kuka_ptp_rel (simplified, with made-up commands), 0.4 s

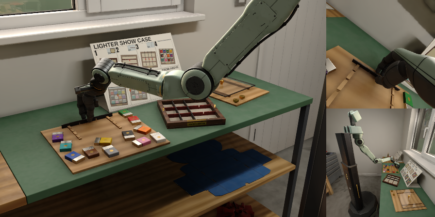R joints 20 31 63 -24 -59 38, 729 -300 33, 5 -6 -100, 62 -78 8, 10, tips 19 42 148, 31 71 150, 8 71 150, -14 49 79. Torso joints 684. Base. Camera 339 965 629, 7 -91 -40, -100 -8 1

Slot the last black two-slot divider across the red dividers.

PTP_REL {A1 0.02, A2 0.10, A3 -0.80, A4 -0.15, A5 0.63, A6 0.32}
GRIP(8.5)
SET_thumb({thumb_x 0.1, thumb_y 1.4, thumb_z 0.0})
SET_index({index_x 0.0, index_y -2.2, index_z 0.0})
SET_middle({middle_x 0.0, middle_y -1.9, middle_z 0.0})
